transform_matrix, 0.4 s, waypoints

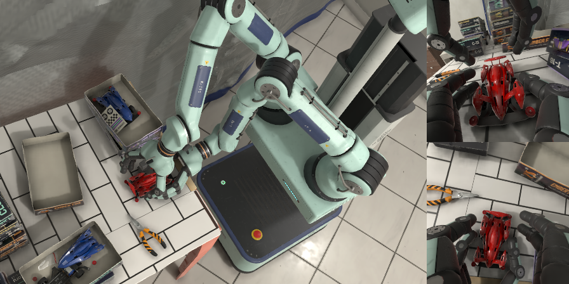R 626 -119 68, 44 -2 -90, 11 -99 8, 88, tips 0 -56 177, 15 54 178, -15 54 178. L 575 -121 20, 98 0 -22, -4 -99 -14, 86, tips 0 54 176, 15 -55 178, -15 -52 178. Camera 978 395 1547, -38 -31 -87, -83 52 17
right matrix: 0.891 0.112 0.439 0.626 0.135 -0.991 -0.021 -0.119 0.433 0.078 -0.898 0.068; gripper: 0.088; thumb: 0.000 -0.056 0.177; index: 0.015 0.054 0.178; middle: -0.015 0.054 0.178
left matrix: 0.215 -0.036 0.976 0.575 -0.149 -0.989 -0.003 -0.121 0.965 -0.144 -0.218 0.020; gripper: 0.086; thumb: 0.000 0.054 0.176; index: 0.015 -0.055 0.178; middle: -0.015 -0.052 0.178

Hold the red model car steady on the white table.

right matrix: 0.891 0.111 0.439 0.626 0.134 -0.991 -0.022 -0.120 0.433 0.078 -0.898 0.068
left matrix: 0.224 -0.039 0.974 0.574 -0.155 -0.988 -0.004 -0.121 0.962 -0.150 -0.227 0.020; gripper: 0.066; thumb: 0.000 0.037 0.176; index: 0.015 -0.070 0.180; middle: -0.015 -0.033 0.177
